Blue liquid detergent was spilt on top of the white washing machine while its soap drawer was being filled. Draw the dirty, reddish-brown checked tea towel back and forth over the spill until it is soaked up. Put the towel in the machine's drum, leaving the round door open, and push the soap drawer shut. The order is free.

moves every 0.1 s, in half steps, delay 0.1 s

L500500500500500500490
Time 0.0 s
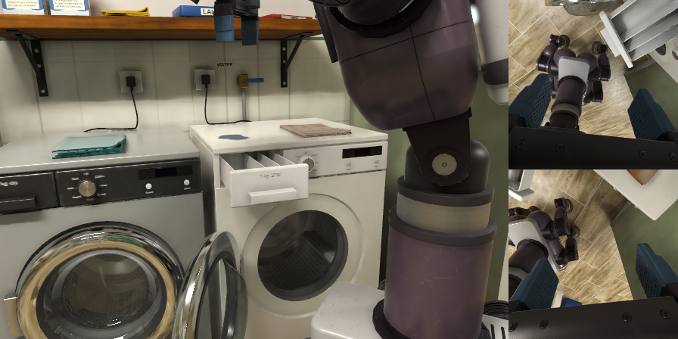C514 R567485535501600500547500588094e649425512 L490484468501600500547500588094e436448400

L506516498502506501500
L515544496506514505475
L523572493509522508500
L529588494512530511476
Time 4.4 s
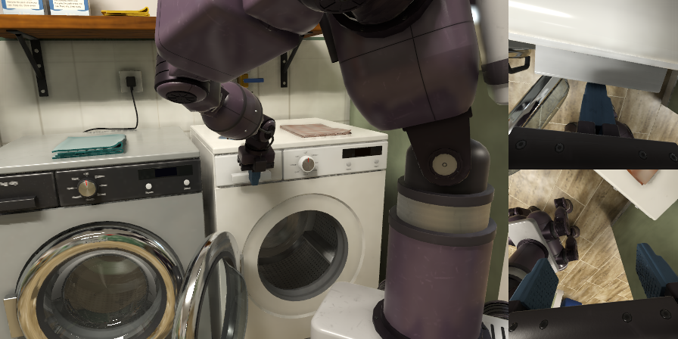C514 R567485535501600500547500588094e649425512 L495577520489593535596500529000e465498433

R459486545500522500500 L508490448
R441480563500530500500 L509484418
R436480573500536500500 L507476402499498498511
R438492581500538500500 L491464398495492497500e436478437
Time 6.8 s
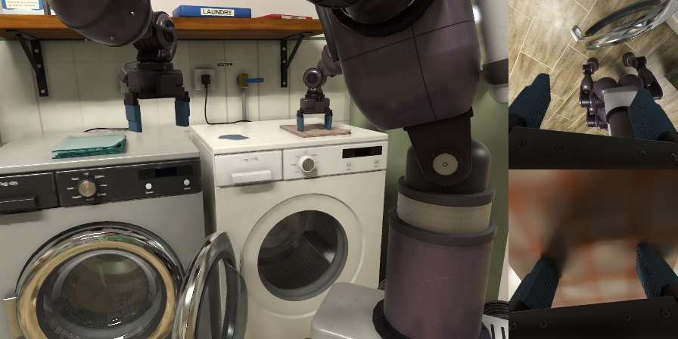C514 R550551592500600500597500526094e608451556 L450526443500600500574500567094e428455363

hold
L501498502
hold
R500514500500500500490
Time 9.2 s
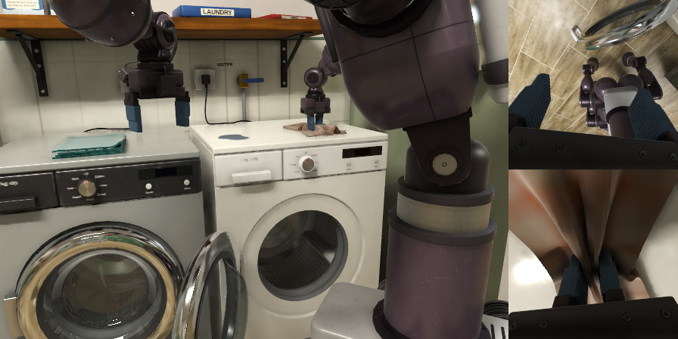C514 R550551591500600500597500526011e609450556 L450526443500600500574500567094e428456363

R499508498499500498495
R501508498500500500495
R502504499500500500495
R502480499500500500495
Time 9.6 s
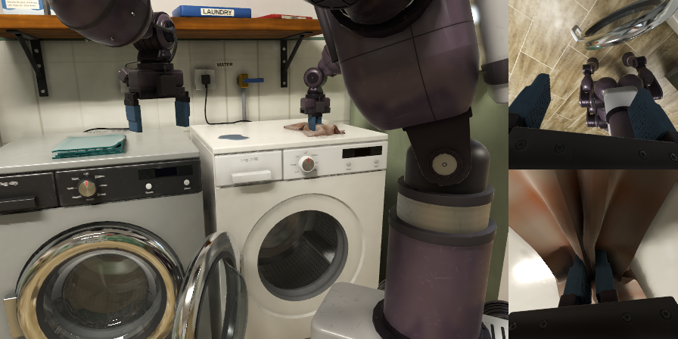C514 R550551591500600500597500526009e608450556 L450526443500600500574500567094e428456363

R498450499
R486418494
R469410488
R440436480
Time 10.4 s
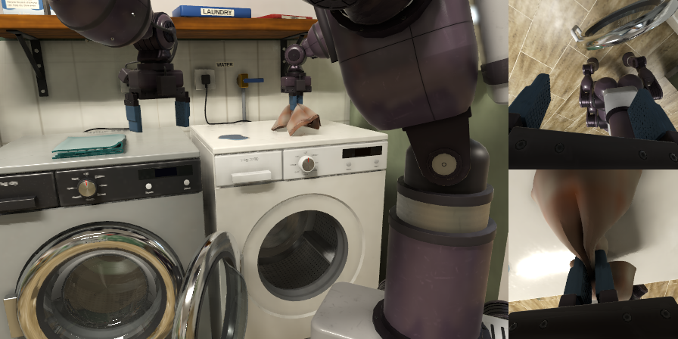C514 R530532584501600499596499527009e606449557 L450526443500600500574500567094e428456363

R392492465
R394496464
R399496467500498500500
R399496467
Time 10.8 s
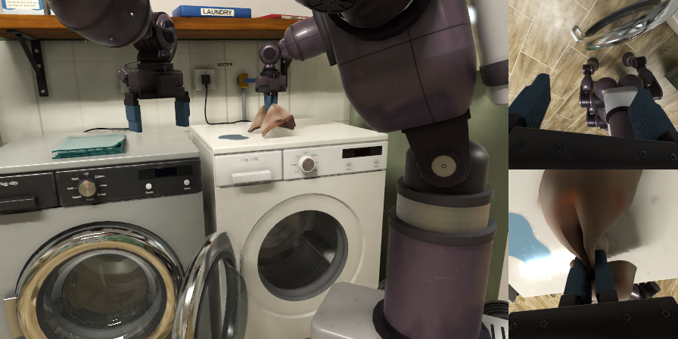C514 R505530576500600500596500528009e587459562 L450526443500600500574500567094e428456363

R396496466
R397496468
R401494468500498500500
R422496475e424516491
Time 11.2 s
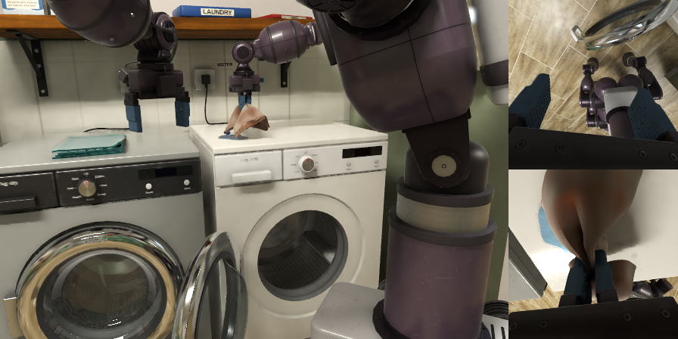C514 R483529569501600500596500529009e568466563 L450526443500600500574500567094e428456363

R444498481
R474498491
R493502496
hold
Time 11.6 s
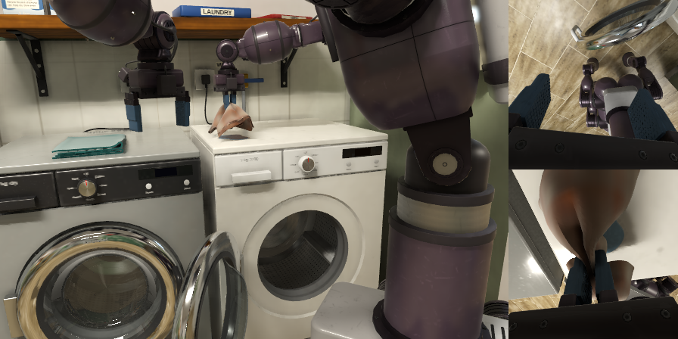C514 R476529567501600500596500529009e561467562 L450526443500600500574500567094e428455363

R500500500
hold
L500500500
hold
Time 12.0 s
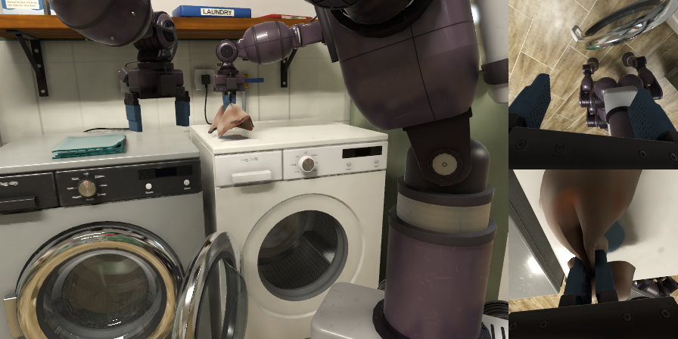C514 R476529567500600500596500529009e561467562 L450526443500600500574500567094e428455363

hold
hold
hold
hold
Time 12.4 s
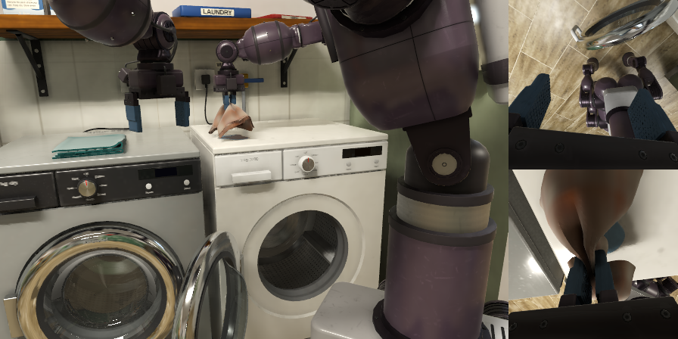C514 R476529567500600500596500529009e561467562 L450526443500600500574500567094e428456363

hold
hold
hold
hold
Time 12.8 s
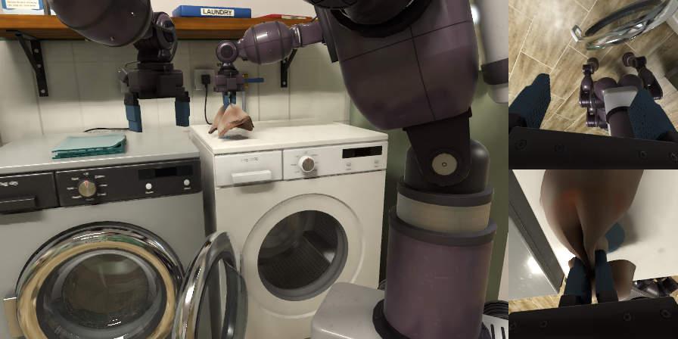C514 R476529567500600500596500529009e561467562 L450526443500600500574500567094e428456363

hold
hold
hold
hold
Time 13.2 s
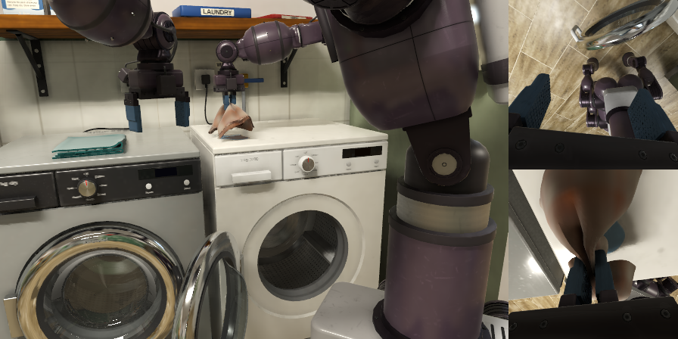C514 R476529567500600500596500529009e561467562 L450526443500600500574500567094e428456363

hold
hold
hold
hold
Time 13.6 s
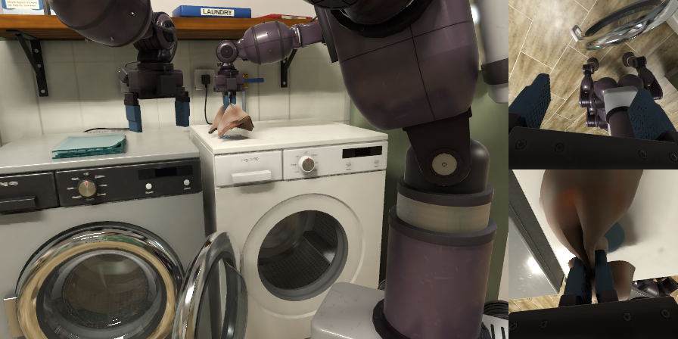C514 R476529567500600500596500529009e561467562 L450526443500600500574500567094e428456363

hold
hold
hold
hold
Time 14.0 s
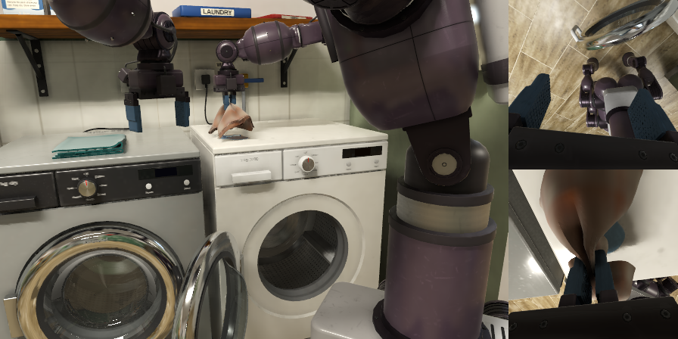C514 R476529567500600500596500529009e561467562 L450526443500600500574500567094e428456363

hold
hold
hold
hold
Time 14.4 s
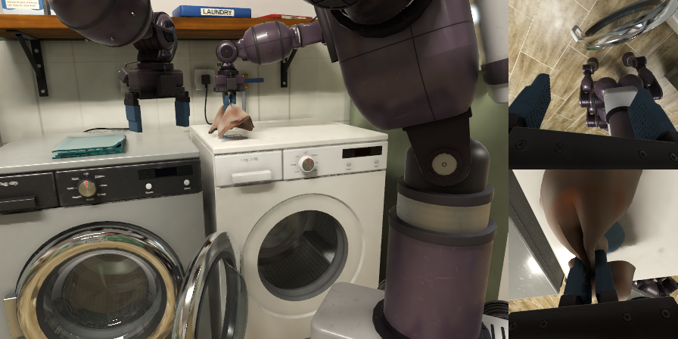C514 R476529567500600500596500529009e561467562 L450526443500600500574500567094e428456363

R500504500
R500528500
R500556500
R501578502
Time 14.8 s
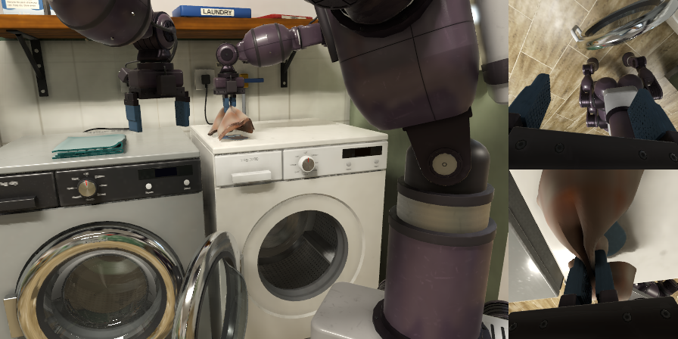C514 R476535567501600500596500529009e560470561 L450526443500600500574500567094e428456363

R500582500
R502568493
R506546484
R511524466e506500500
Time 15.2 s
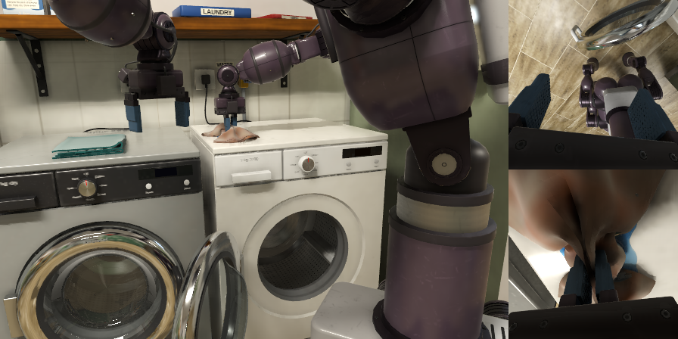C514 R476549565500600500596500529009e559477561 L450526443500600500574500567094e428456363

R515510458
R504504491
R489504534
R481504558
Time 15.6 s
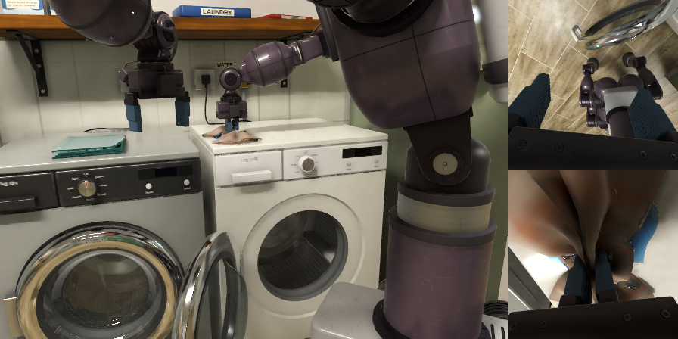C514 R477550564500600500596500529009e559476561 L450526443500600500574500567094e428455363

R484502559
R490502538
R497502511
R506502477
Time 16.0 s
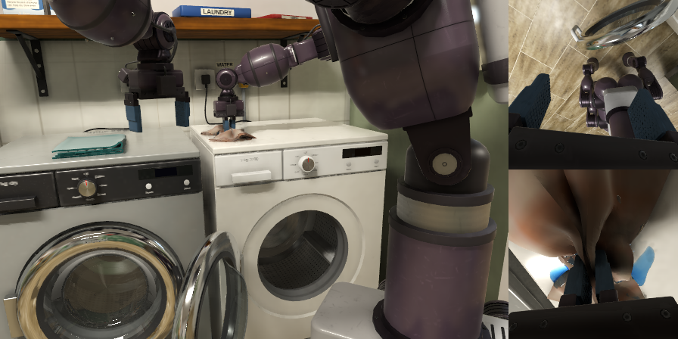C514 R474550571500600499596500529009e556477560 L450526443500600500574500567094e428456363

R516502454
R520502440
R517504445
R504504486
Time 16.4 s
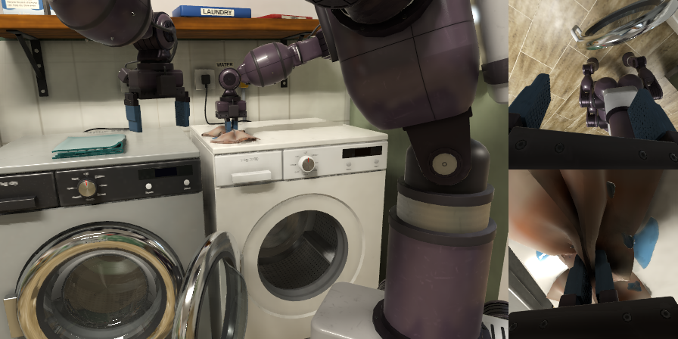C514 R478550561500600500596500529009e560476561 L450526443500600500574500567094e428455363

R491502534
R484502559
R482504559
R488502539e485500498
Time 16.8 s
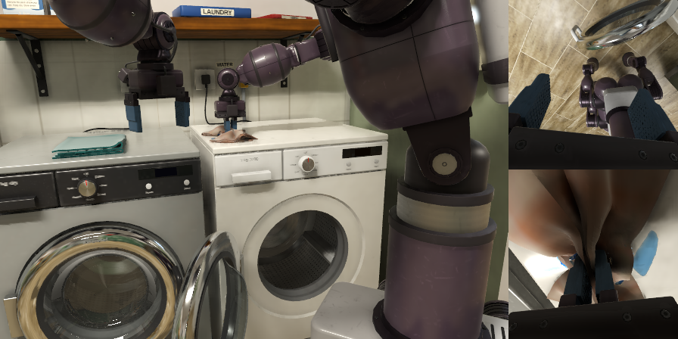C514 R475550568500600499596500529009e558477561 L450526443500600500574500567094e428456363

R497502511e494494500
R506502479
R516502454
R520504440
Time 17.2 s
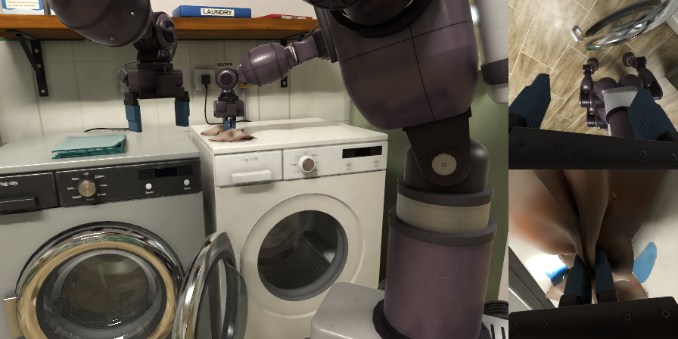C514 R476550567500600500596500529009e558476561 L450526443500600500574500567094e428456363

R518502447
R504504486
R491504532
R483502557
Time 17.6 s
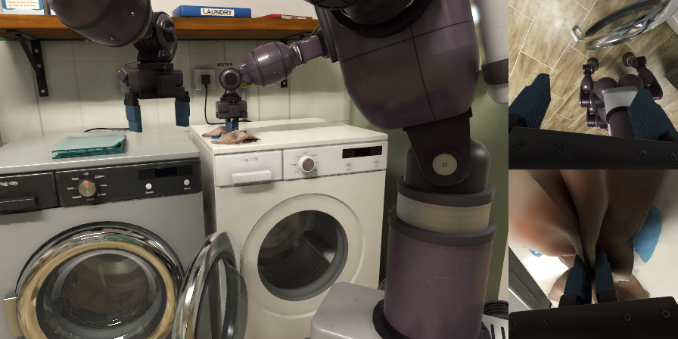C514 R477550562500600500596500529009e560476561 L450526443500600500574500567094e428456363

R484502559
R488502539
R495502512
R506502479
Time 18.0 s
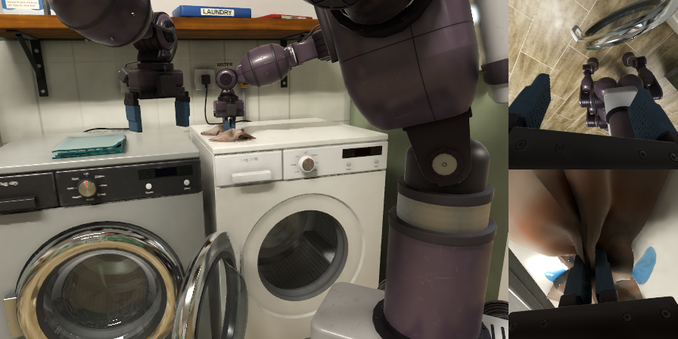C514 R474550571500600499596500529009e556478560 L450526443500600500574500567094e428456363

R514502454
R518502441
R518496441e514486504
R515466458e516472506
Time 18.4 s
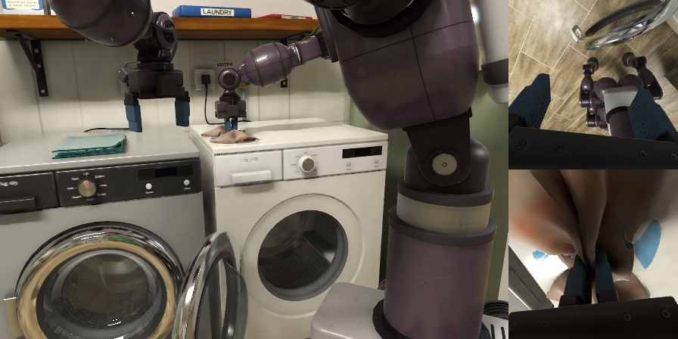C514 R477549562500600500596500529009e559477561 L450526443500600500574500567094e428456363

R507432481e514462504
R501412512
R497414534
R496438545
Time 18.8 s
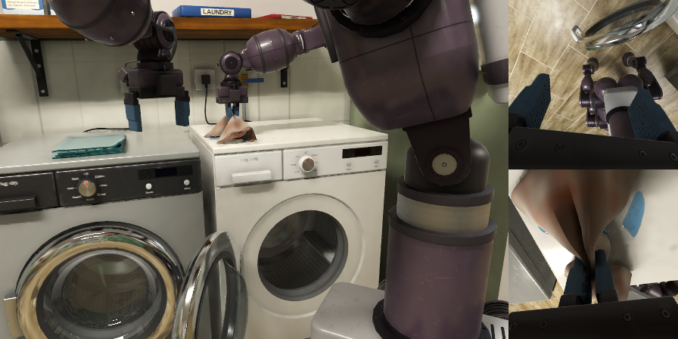C514 R478533562500600500596500529009e563468562 L450526443500600500574500567094e428455362

R496462543
R499484525
R498492509
hold
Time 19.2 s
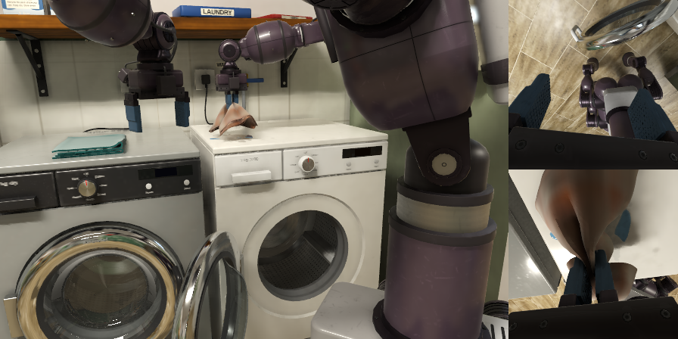C514 R478528567500600500596500529009e563466562 L450526443500600500574500567094e428456363

hold
hold
hold
hold
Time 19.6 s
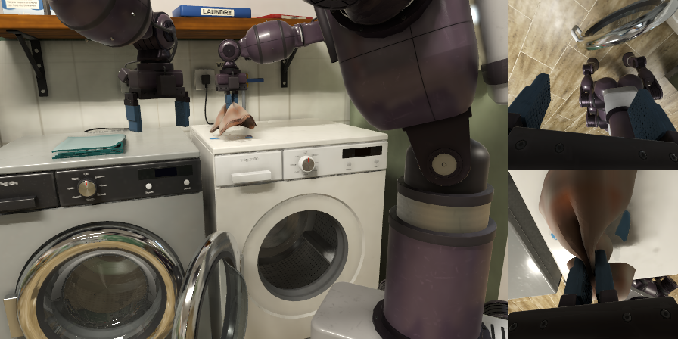C514 R478528567500600500596500529009e563466562 L450526443500600500574500567094e428456363

hold
hold
hold
hold
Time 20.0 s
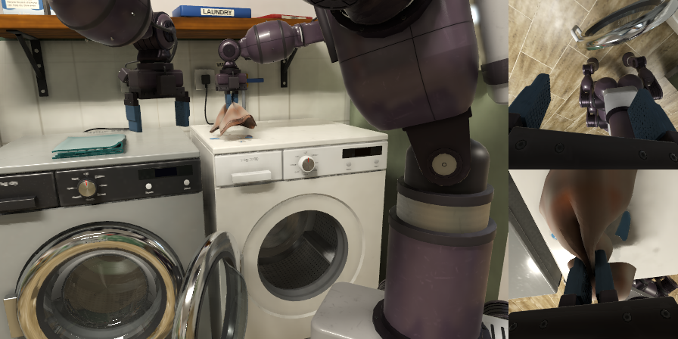C514 R478528567500600500596500529009e563466562 L450526443500600500574500567094e428456363

hold
hold
hold
hold
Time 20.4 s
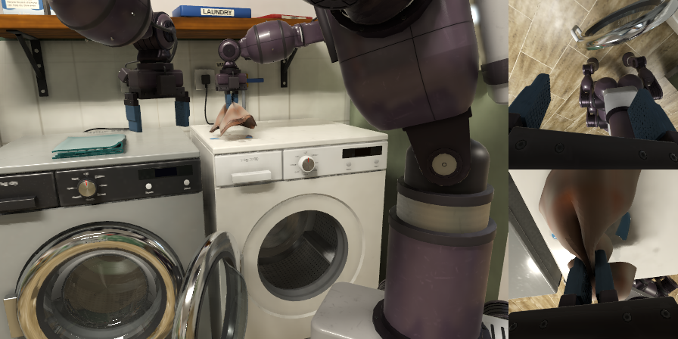C514 R478528567500600500596500529009e563466562 L450526443500600500574500567094e428456363

hold
hold
hold
hold
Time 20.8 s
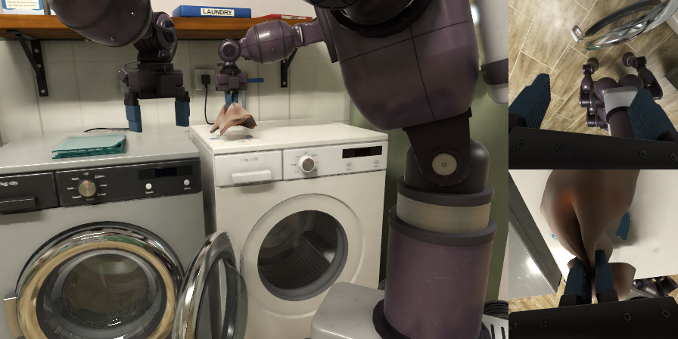C514 R478528567500600500596500529009e563466562 L450526443500600500574500567094e428456363

hold
hold
hold
hold
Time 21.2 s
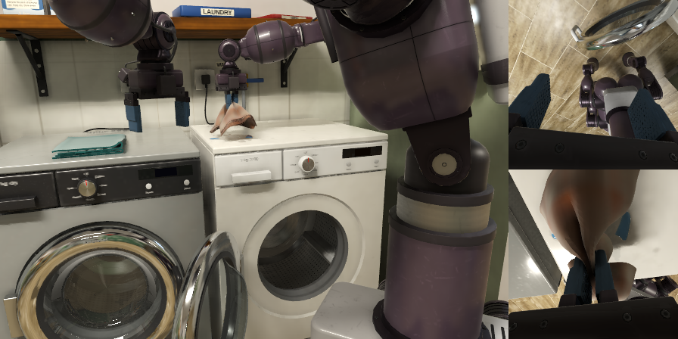C514 R478528567500600500596500529009e563466562 L450526443500600500574500567094e428456363

hold
hold
hold
hold
